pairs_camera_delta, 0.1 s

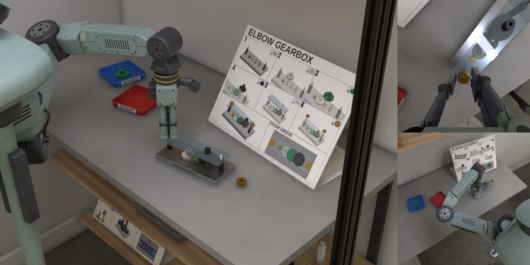R -79 -11 1645, 2 84 55, 2 55 -84, 31. Base. Camera 981, -2 -83 -55

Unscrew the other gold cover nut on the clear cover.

rotation rx=+0.5 ry=+23.3 rz=+15.5 | base forward=+0 left=+0 turn_left=+0.0
